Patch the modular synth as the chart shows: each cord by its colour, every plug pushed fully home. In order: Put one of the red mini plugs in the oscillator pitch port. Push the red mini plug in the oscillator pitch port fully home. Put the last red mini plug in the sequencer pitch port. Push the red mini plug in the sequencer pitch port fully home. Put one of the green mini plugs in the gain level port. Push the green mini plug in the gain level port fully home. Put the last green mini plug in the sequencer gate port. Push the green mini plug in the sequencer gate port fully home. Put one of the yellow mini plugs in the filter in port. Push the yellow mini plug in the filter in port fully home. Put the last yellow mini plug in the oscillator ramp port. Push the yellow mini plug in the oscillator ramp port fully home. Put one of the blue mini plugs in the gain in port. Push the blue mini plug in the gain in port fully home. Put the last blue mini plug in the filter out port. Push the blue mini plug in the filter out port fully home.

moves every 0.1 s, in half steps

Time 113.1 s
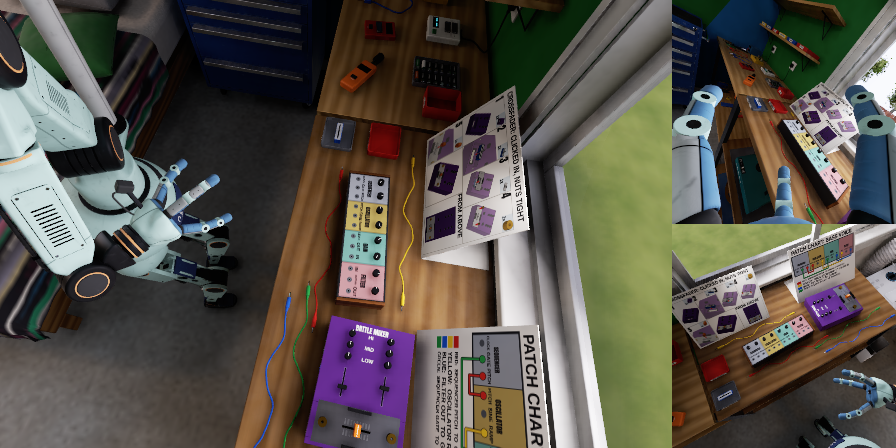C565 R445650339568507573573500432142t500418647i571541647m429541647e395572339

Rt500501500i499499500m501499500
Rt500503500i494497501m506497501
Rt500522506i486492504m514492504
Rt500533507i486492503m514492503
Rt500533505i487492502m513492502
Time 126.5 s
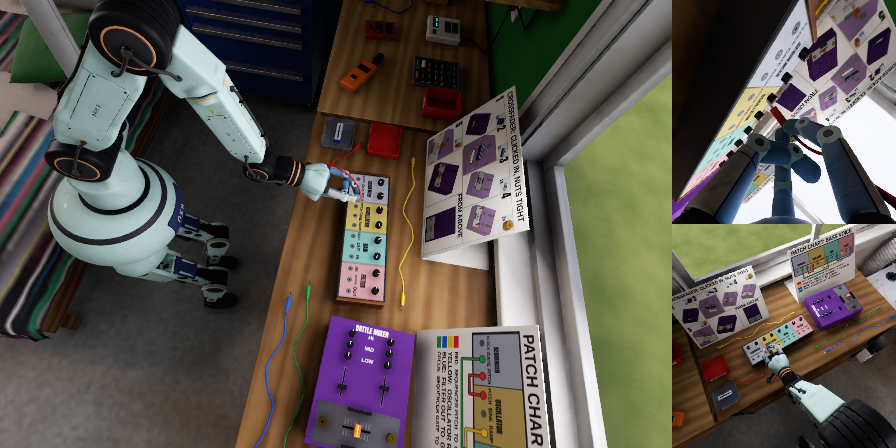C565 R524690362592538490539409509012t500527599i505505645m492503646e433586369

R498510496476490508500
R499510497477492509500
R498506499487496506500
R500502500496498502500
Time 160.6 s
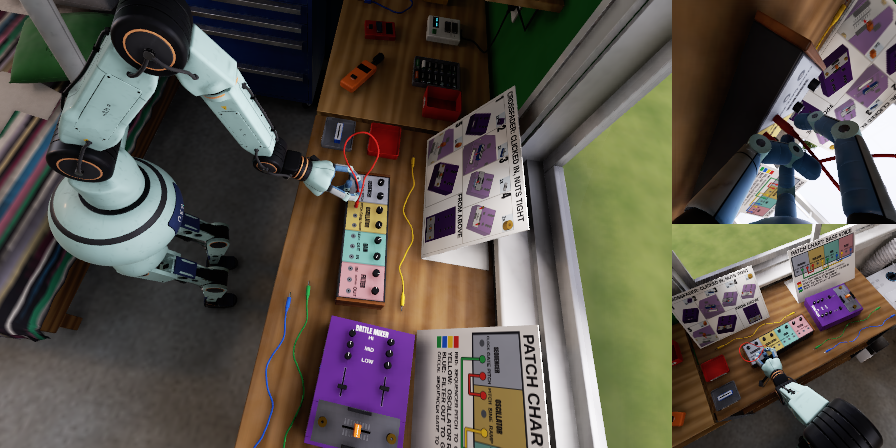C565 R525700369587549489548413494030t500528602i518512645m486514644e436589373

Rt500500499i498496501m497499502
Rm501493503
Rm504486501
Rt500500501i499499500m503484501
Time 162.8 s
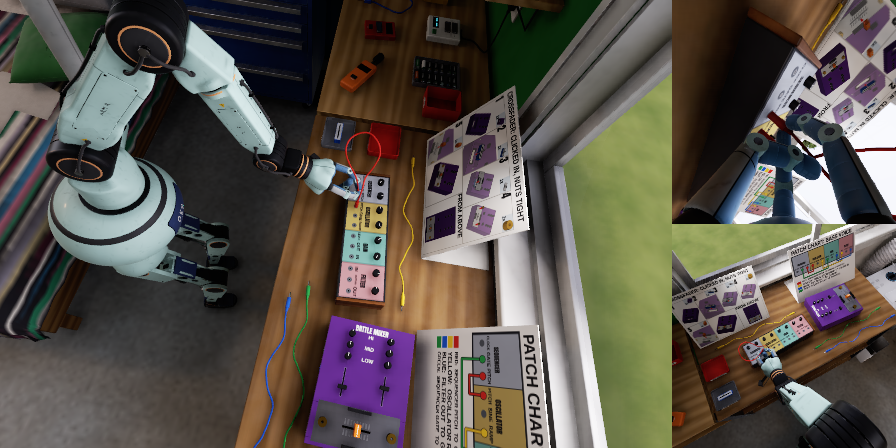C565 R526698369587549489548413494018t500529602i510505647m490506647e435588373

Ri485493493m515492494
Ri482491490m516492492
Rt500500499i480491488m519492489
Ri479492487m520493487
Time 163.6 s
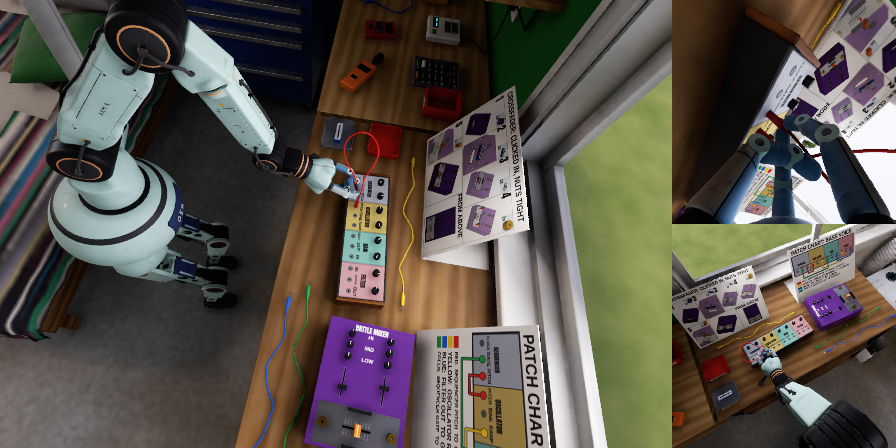C565 R526697369587548489548412494015t500528602i508503647m491503647e435588373

R497512501
R497514501
R499516502
hold
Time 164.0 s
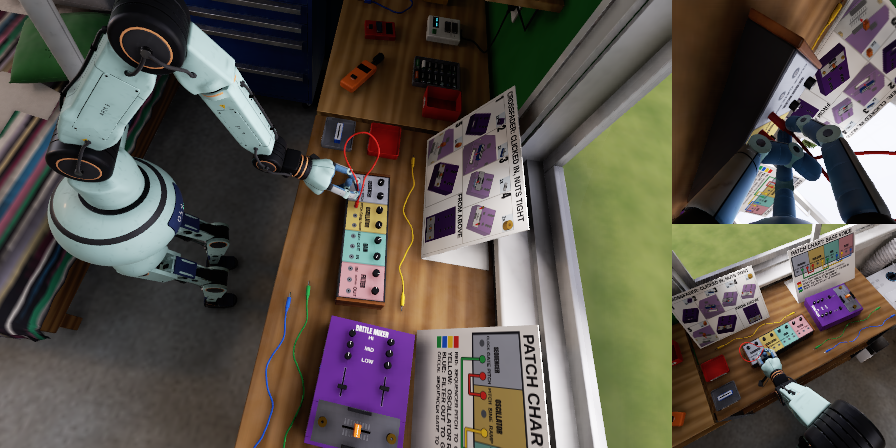C565 R526698369587548489547412494017t500528602i508506648m491507648e436589373

hold
Rt500500499i495494496m507494495
Ri493491493m510491492
Rt500500501i502498497m504495495
Ri505501498m502497496
Ri507503499m499498498
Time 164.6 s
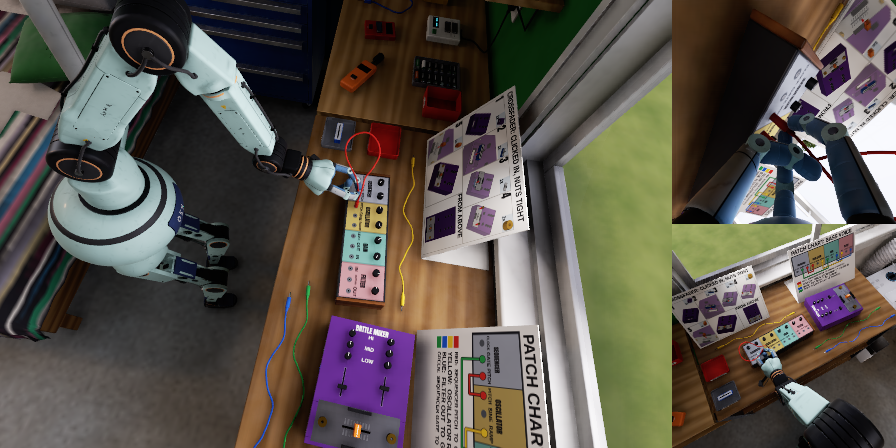C565 R526699369587548489548412494021t500529602i512507646m489508646e436589373

Ri507504501m498498500
Ri503503502m497501502
Ri498501502m498503504
Rt500500499i496499501m500504503
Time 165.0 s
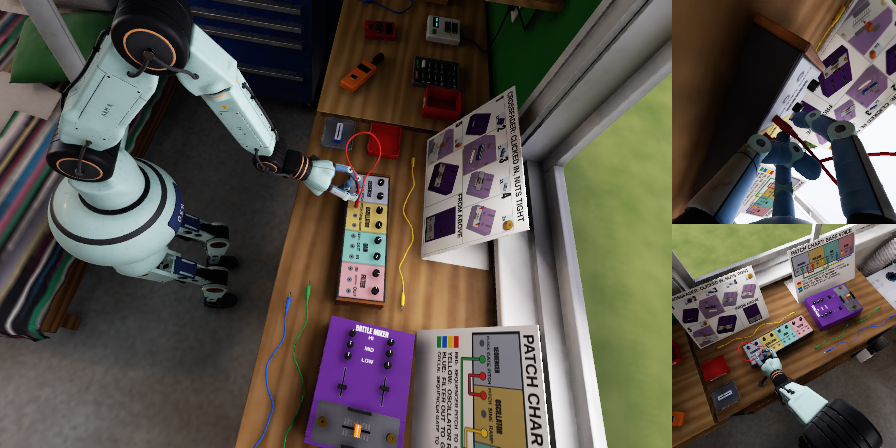C565 R526700369587549489548413494027t500528602i517511648m486508648e436589373

Rm500502501
Rm501501499
Ri500499499m500499498
Rm499499498
Rt500500501
hold
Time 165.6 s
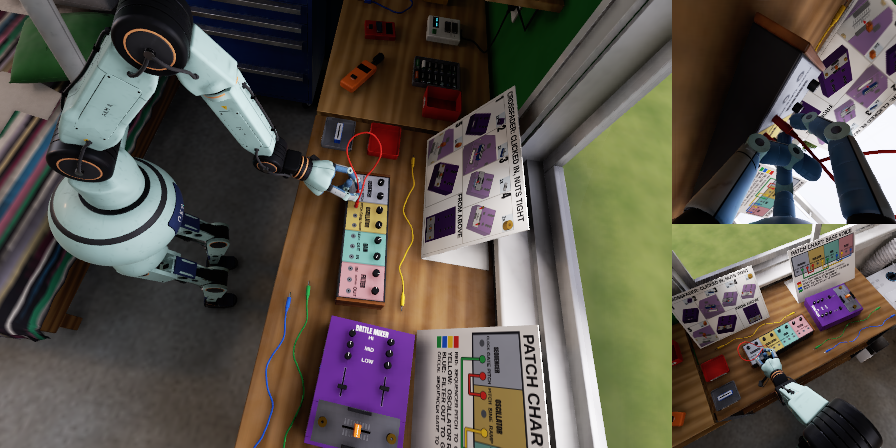C565 R526700369587549489548413494024t500528602i514509647m486509647e437589373

R496500499
R480498501
R462494504502500501500i501500500
R451490499509504508500
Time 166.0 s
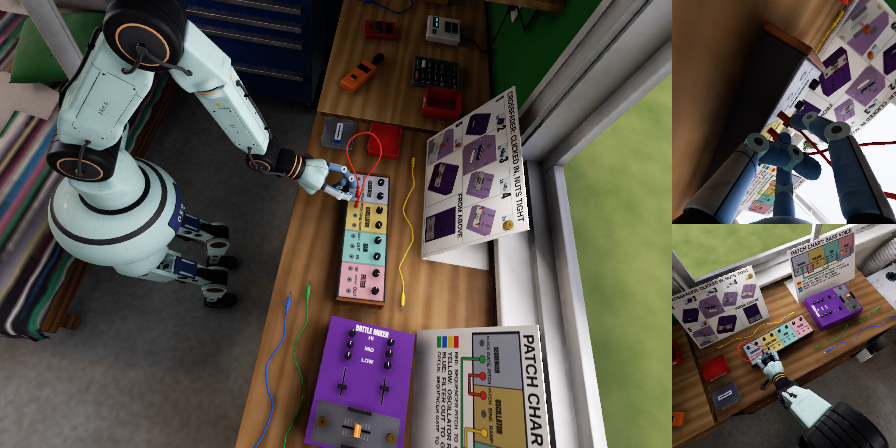C565 R520699369586550490549413493025t500529602i514509647m486509647e435588374

R448490488515510517500
R457492467519516522500
R467496445524524525500
R475496426527532528500
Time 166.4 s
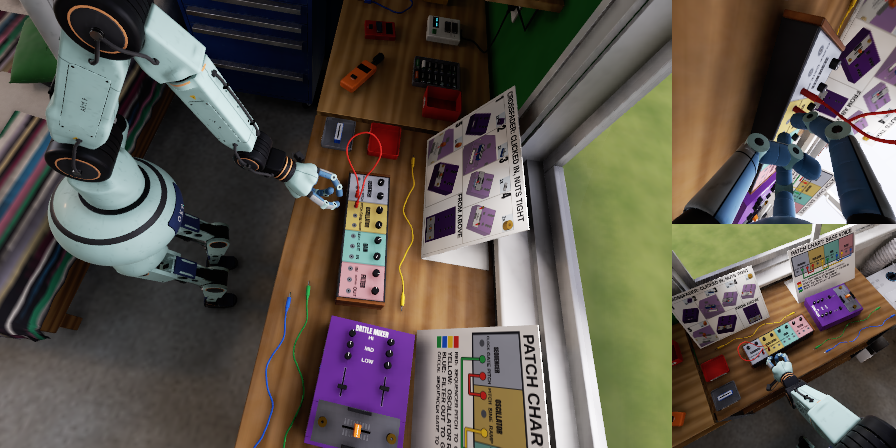C565 R511698360575565487560425471025t500528602i515509647m486509647e425580370

R478496416531536530500
R482498421529536529500
R483498427527534525500
R485500435523532523500
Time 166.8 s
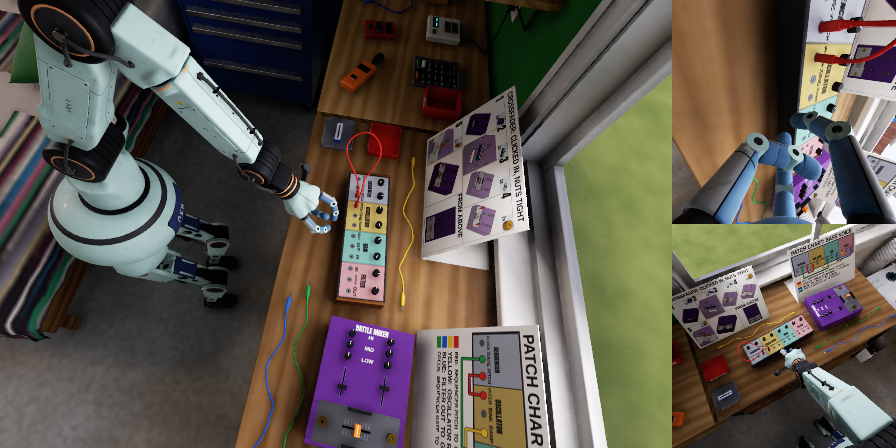C565 R506698344557581486561447441025t500529602i515509647m486509647e420577364

R485502442517526518500
R490502457513518513500
R493502467512514510500
R494502470512512508500
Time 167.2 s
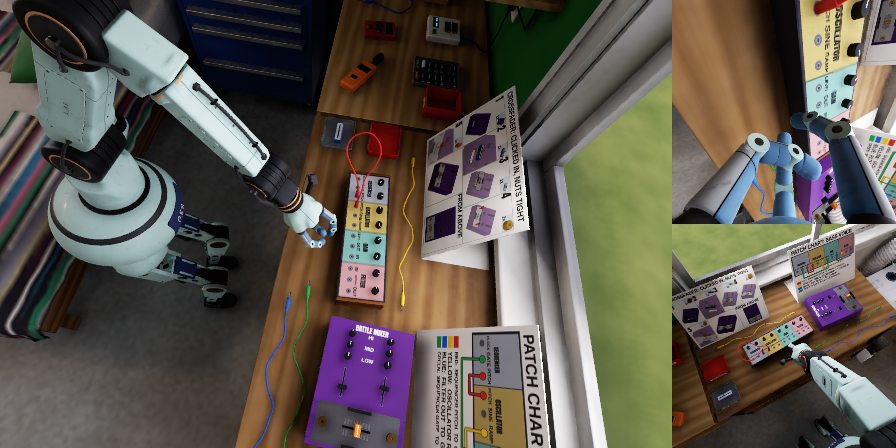C565 R504698336548587488557459429025t500529602i515509647m486509647e420577360

R491502470511512509500
R493502471511514509500
R493502471511514509500
R494500470511514509500
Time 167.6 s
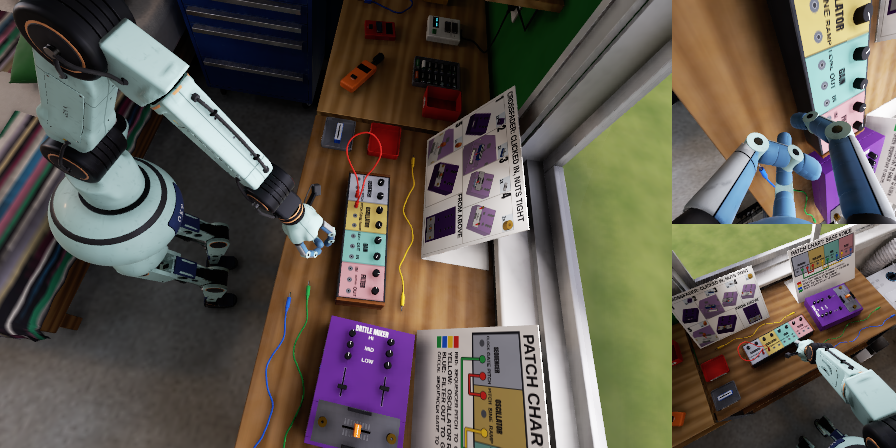C565 R502698329540591492551471419025t500528602i515509647m486509647e421578357

R487504446521526516500
R480508410535542528500
R475510385544552536500
R474512380545552537500
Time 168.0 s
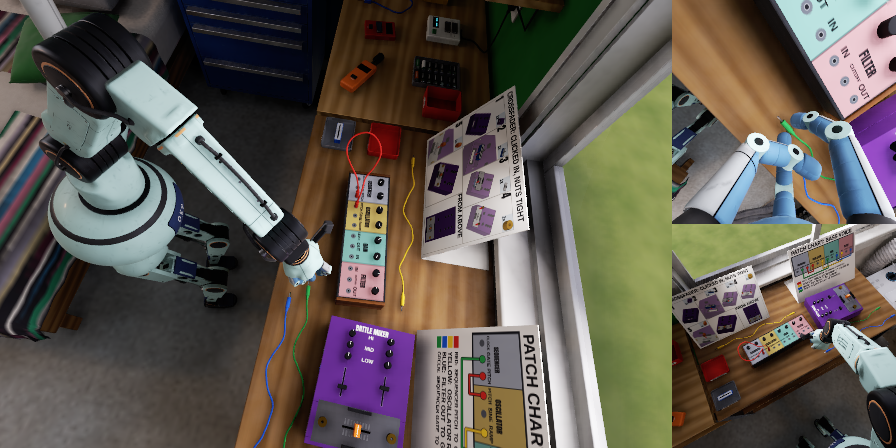C565 R497700310519598508525504403025t500529602i515509647m486509647e426584346

R472516386545548534500
R475520400541542532500
R480534432532530524500
R490550475519514515500
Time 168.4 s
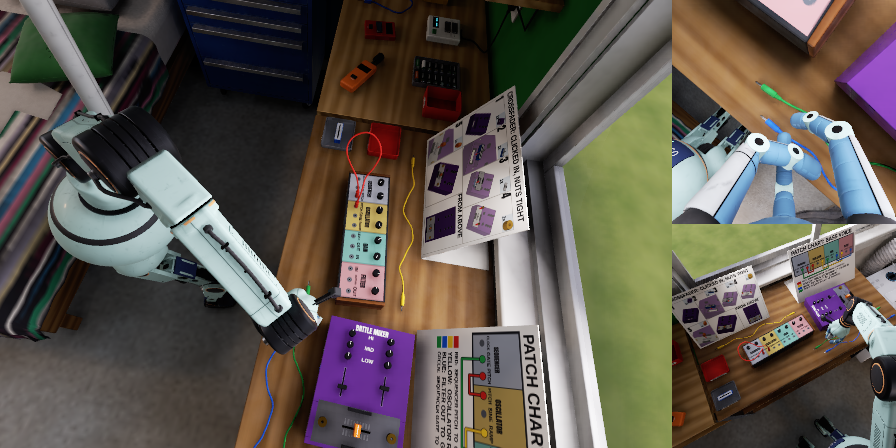C565 R492706292504595532495533406025t500528602i515509647m486509647e434602325

R496542502509504508500
R498518506
hold
hold
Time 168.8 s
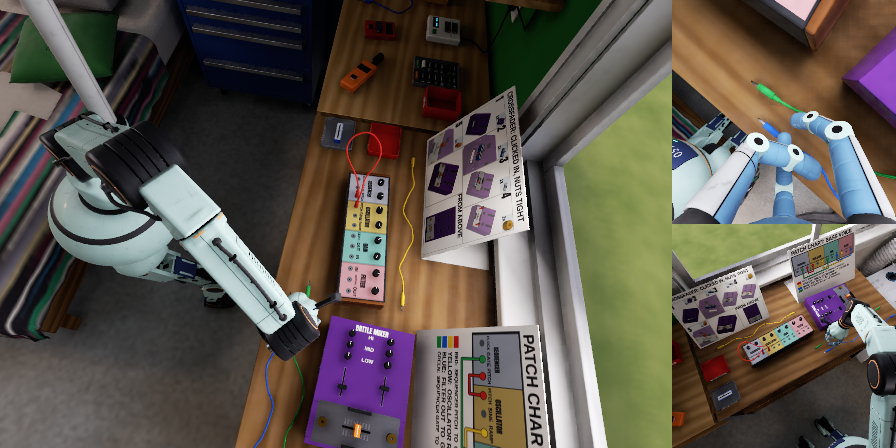C565 R492710293502594535493535406025t500529602i515509647m486509647e436606322

hold
hold
hold
R502500501
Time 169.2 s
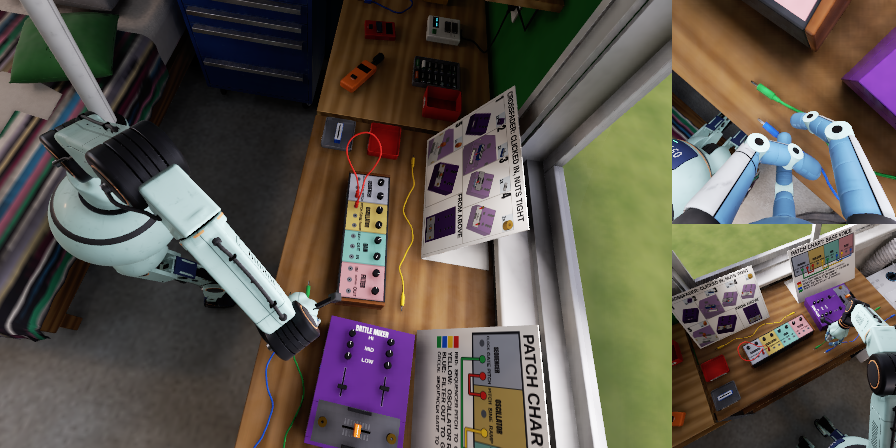C565 R492710293502594534493535406025t500528602i515509647m486509647e436606322

R509504515
R515506532
R517506535
R514508530500502500500
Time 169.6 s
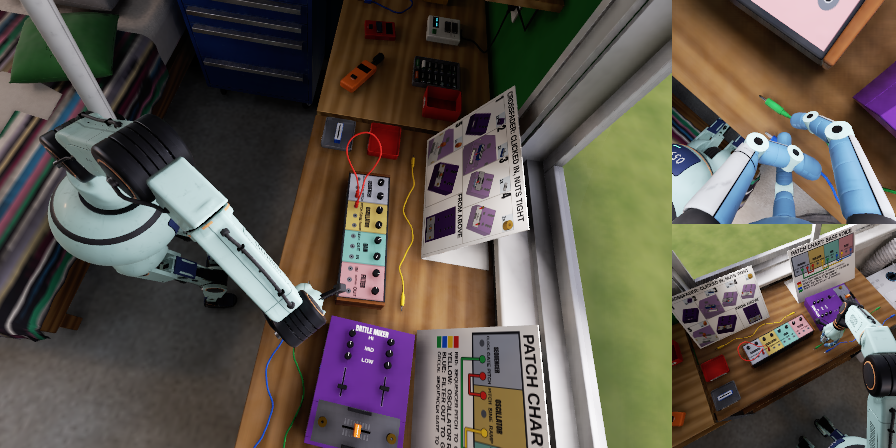C565 R495711298502594534493534406025t500529602i515509647m486509647e437606325

R511512524
R507514519
R503516514
R502514508
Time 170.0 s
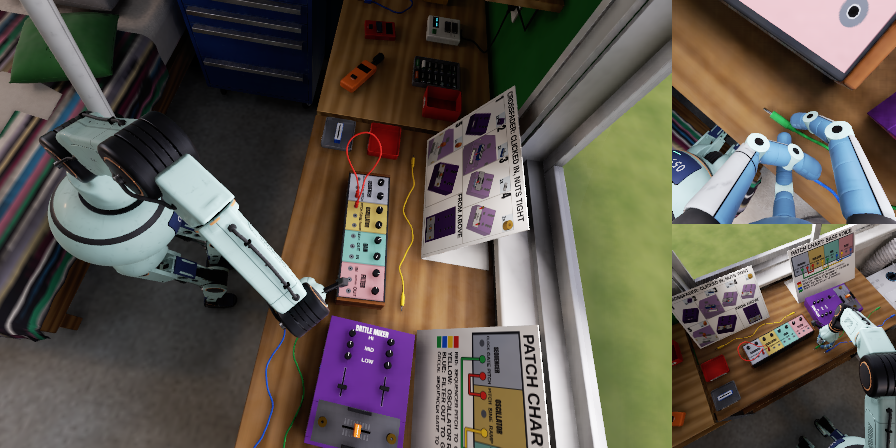C565 R496714303503594534492534406025t500529602i515509647m486509647e439606326

R501508503
hold
hold
hold
hold
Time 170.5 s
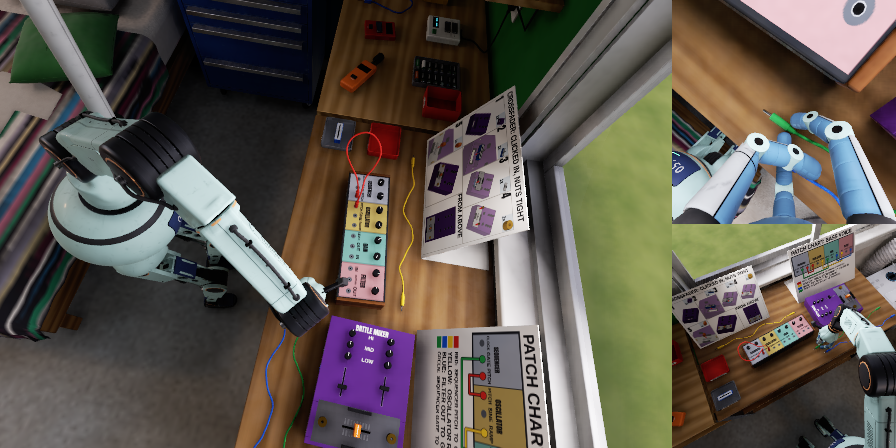C565 R496715303503594534493535406025t500528602i515509647m486509647e439606326

hold
Ri496498500m504498500
Rm504497500
Ri495497499m505497499
Ri495497498m506497498
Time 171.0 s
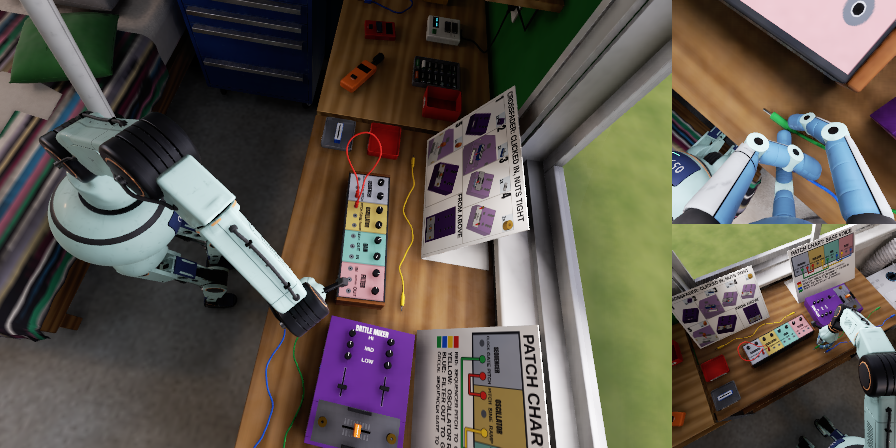C565 R496715303503594534493534406020t500529602i511507647m489506647e439606326

Ri494497498m506497498
Ri495497498m506497498
Rt500499498i495497498m506497497
Rt500499499i495497499m506496497
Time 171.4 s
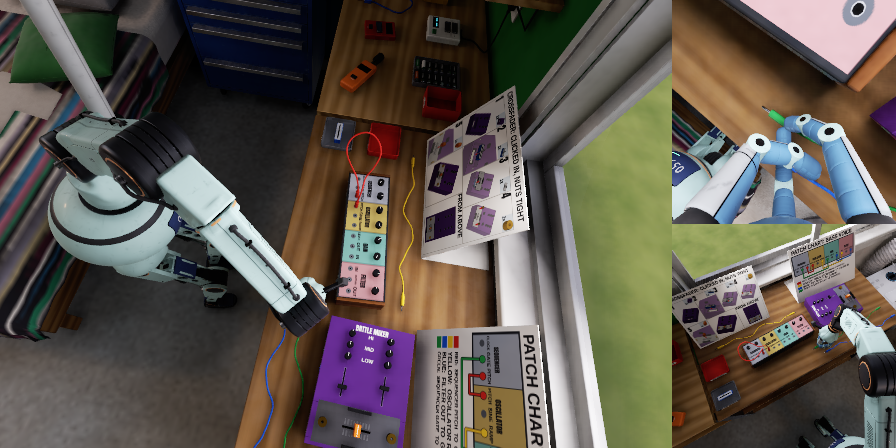C565 R496715303503594534493534406014t500528602i508504646m493503646e439606326

Rt500499498i494498498m507497496
Rt500500499i492499497m508498496
Ri490500495m510499495
Ri489501495m510500495
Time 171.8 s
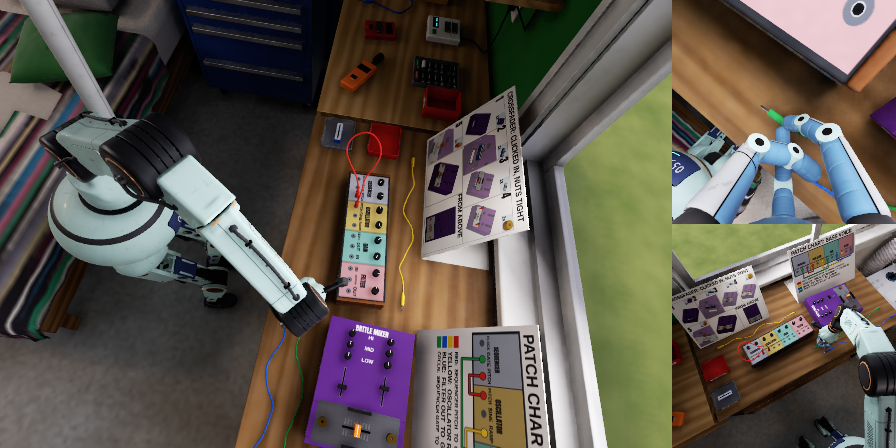C565 R496715303503594534493534406012t500528600i508502646m493502645e439606326

R500498500
R500492500
R499486502
R500482507
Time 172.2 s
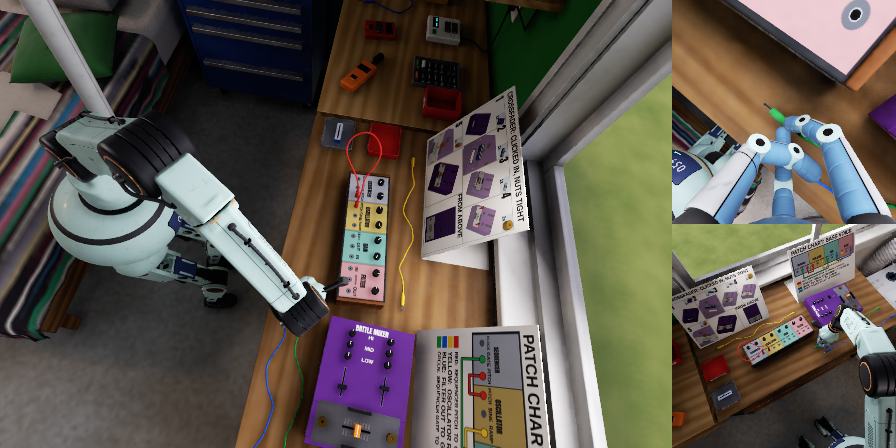C565 R496713303503594534493534406013t500528600i508504646m493503645e439605327

R502478516
R501478527
R502478540
R502484552
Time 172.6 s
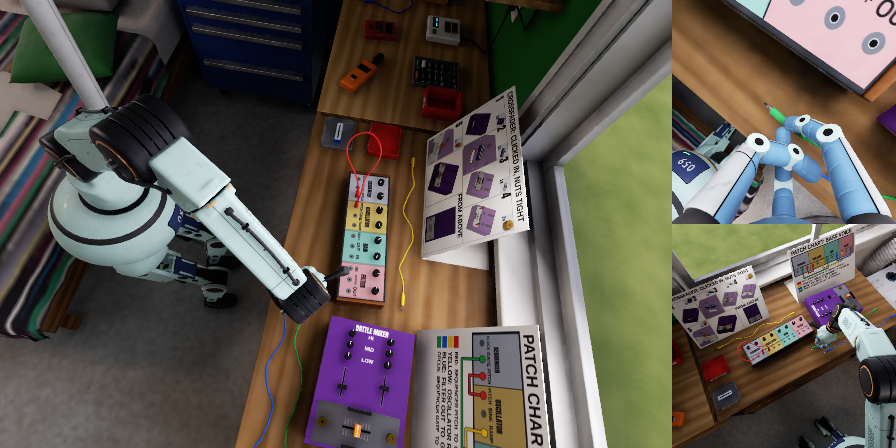C565 R497708309503594534493534406013t500528600i508504646m493503645e437601331

R504490560
R506496564
R505498565
R505498565
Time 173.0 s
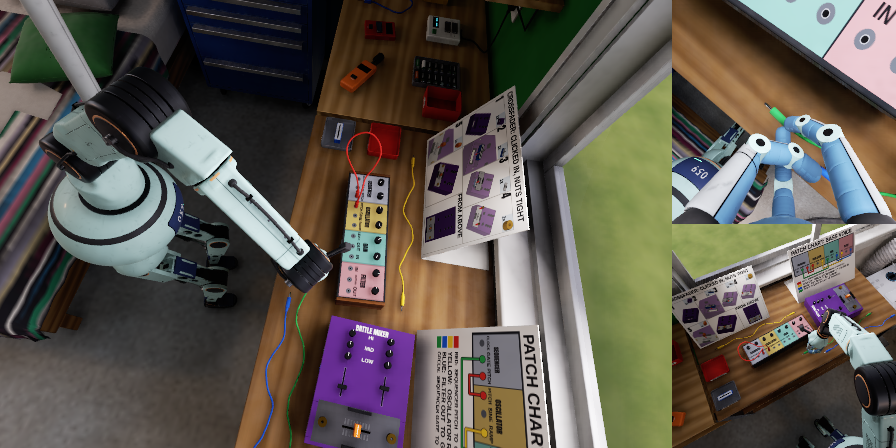C565 R498707322503594534492534406013t500528600i508504646m493502645e437596338

R504498567
R504498567501500498500
R504500567
R505498568
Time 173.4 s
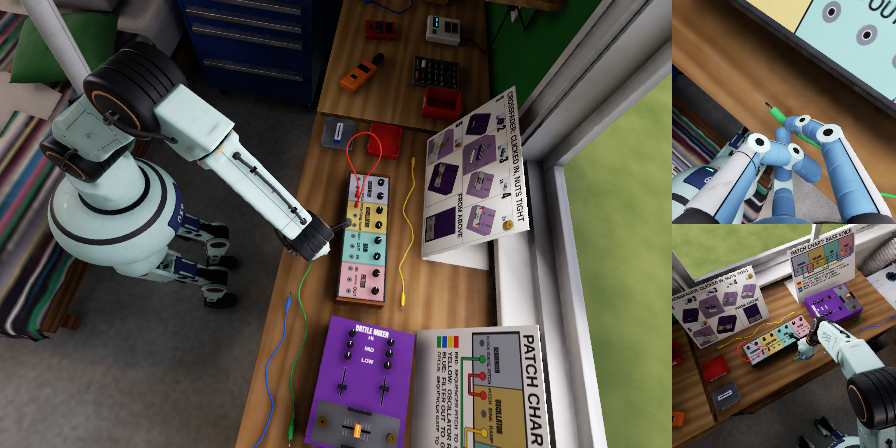C565 R498707338503594534493535406013t500528600i507505646m493502645e436593346

R505498568
R505498568
R504500570
R503500569
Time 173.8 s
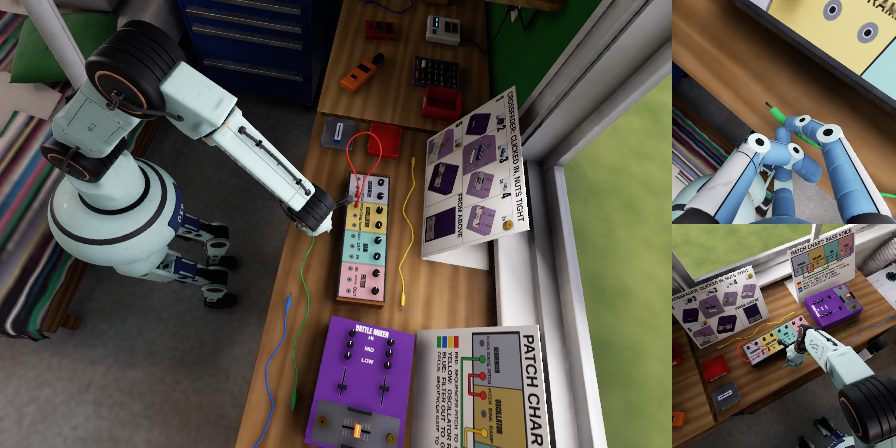C565 R499707353503594534493535406013t500528600i507505646m493502645e436590353

R503498572
R506498571
R506498571
R505498573
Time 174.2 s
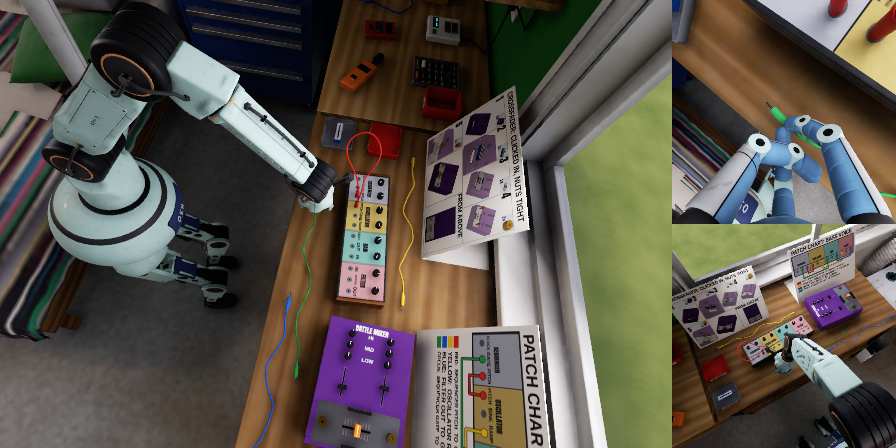C565 R500706369503594534493535406013t500528600i507505646m493502645e436589360

R505498573
R505498573
R505498573
R505498573
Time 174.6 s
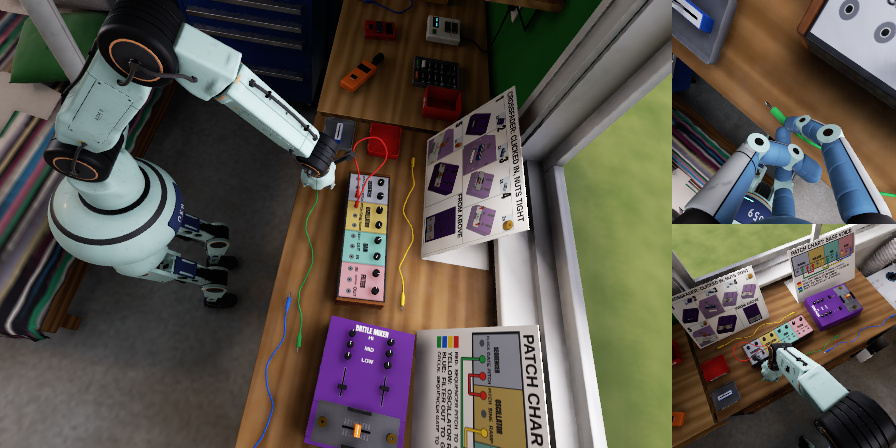C565 R501706383503594534493534406013t500528600i507505646m493502645e436588367

R505498573
R505500575
R505500575
R506498571
